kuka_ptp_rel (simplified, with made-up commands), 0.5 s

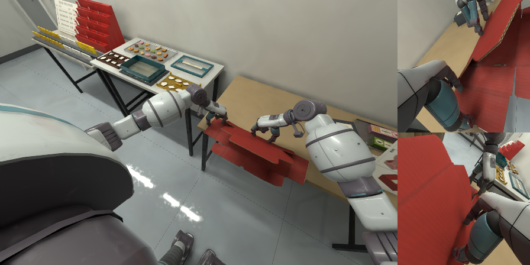R joints 58 27 -52 89 70 -76 -45, 667 -20 77, 0 -10 -100, 4 99 -10, 40, tips 21 16 153, 21 98 155, 8 54 93. L joints 36 42 -30 96 60 -60 -24, 667 243 23, 1 0 -100, -68 73 -1, 40, tips 21 -17 153, 21 -99 155, 8 -54 93. Torso joints 533. Base. Camera 131 37 720, 49 30 -82, 52 -85 0

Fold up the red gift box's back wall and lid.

R: PTP_REL {A1 0.45, A2 0.24, A3 -0.28, A4 0.78, A5 -0.45, A6 -1.08, A7 0.83}
R: GRIP(41.8)
R: SET_index({index_x 0.1, index_y 1.0, index_z 0.1})
L: PTP_REL {A1 0.08, A2 -0.07, A3 -0.04, A4 -0.09, A5 -0.03, A6 -0.04, A7 0.00}
L: GRIP(40.8)
